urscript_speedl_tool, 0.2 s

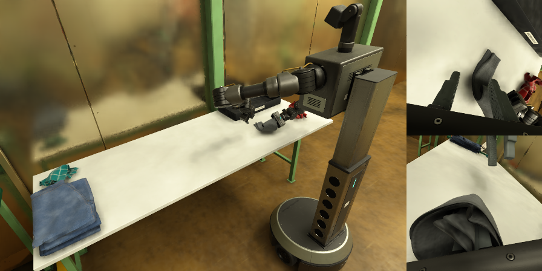R 399 899 1503, -91 20 -36, -40 -59 70, 4. L 263 822 1466, 24 79 56, 61 -57 55, 45. Base. Camera 964, -4 54 84, 100 7 0

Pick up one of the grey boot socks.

speedl(in_tool([-0.012, 0.002, 0.005, 0.10, 0.05, 0.57]), a=5) # right
rq_move(255) # right
speedl(in_tool([0.000, 0.000, 0.000, 0.00, 0.00, 0.00]), a=5) # left
rq_move(151) # left
set_base([0.000, 0.000, 0.00])
